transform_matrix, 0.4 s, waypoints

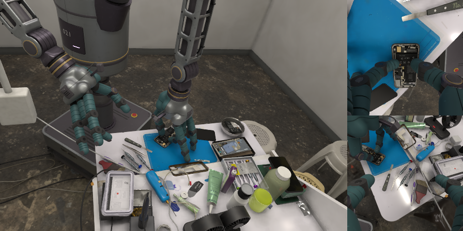R 435 483 160, -14 75 -64, 95 28 13, 149, tips 0 -90 232, 37 164 206, 0 87 234, -37 164 207. L 255 624 16, 0 -4 -100, -17 -98 4, 26, tips 0 28 232, 37 -143 224, 0 -27 235, -37 -125 232. Camera 922 880 789, -69 -25 -67, -47 87 16
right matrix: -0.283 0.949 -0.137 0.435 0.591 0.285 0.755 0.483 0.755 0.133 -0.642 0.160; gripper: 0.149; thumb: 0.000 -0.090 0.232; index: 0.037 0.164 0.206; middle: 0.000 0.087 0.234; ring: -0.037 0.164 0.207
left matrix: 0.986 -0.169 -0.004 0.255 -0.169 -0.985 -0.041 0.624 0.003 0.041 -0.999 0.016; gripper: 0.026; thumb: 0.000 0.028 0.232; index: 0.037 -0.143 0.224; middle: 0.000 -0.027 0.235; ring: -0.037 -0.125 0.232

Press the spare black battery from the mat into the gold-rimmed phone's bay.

right gripper: 0.150; thumb: 0.000 -0.091 0.232; index: 0.037 0.165 0.207
left matrix: 0.986 -0.169 -0.007 0.256 -0.169 -0.984 -0.051 0.623 0.002 0.052 -0.999 0.014; gripper: 0.012; thumb: 0.000 0.022 0.230; middle: 0.000 -0.017 0.232; ring: -0.037 -0.124 0.232
